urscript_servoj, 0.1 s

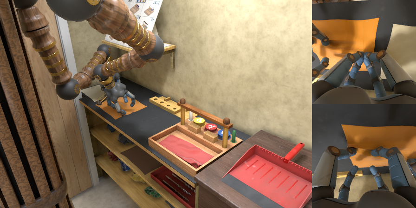R joints -21 61 -107 72 36 -70 68, 508 332 836, 45 8 -89, 61 70 37, 67, tips 0 -45 180, 42 0 179, 0 42 179, -42 0 178. L joints 14 10 22 96 1 -108 -81, 524 498 847, 0 -9 -100, -70 72 -6, 2, tips 0 11 177, 9 1 181, 2 -10 178, -10 -3 178. Torso joints 521. Base. Camera -171 -857 1531, 54 71 -46, 78 -63 -5
servoj([-0.3706, 1.0600, -1.8691, 1.2546, 0.6289, -1.2304, 1.1890]) # right
rq_move(167) # right
set_thumb([0.000, -0.045, 0.180]) # right
set_index([0.042, 0.000, 0.179]) # right
set_middle([0.000, 0.042, 0.179]) # right
set_ring([-0.042, 0.000, 0.178]) # right
servoj([0.2400, 0.1697, 0.3754, 1.6760, 0.0124, -1.8806, -1.4075]) # left
rq_move(253) # left
set_thumb([0.000, 0.011, 0.177]) # left
set_index([0.009, 0.001, 0.181]) # left
set_middle([0.002, -0.010, 0.178]) # left
set_ring([-0.010, -0.003, 0.178]) # left
set_torso([0.521])
set_base([0.000, 0.000, 0.0000])

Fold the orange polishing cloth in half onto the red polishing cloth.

servoj([-0.3531, 1.0547, -1.8195, 1.2165, 0.7355, -1.1912, 1.0901]) # right
rq_move(164) # right
set_thumb([0.000, -0.047, 0.181]) # right
set_middle([-0.001, 0.042, 0.179]) # right
set_ring([-0.042, 0.000, 0.179]) # right
rq_move(255) # left
set_thumb([0.000, -0.007, 0.166]) # left
set_index([-0.024, 0.000, 0.156]) # left
set_middle([0.000, 0.017, 0.159]) # left
set_ring([0.019, 0.000, 0.158]) # left
set_base([0.000, 0.000, 0.0002])
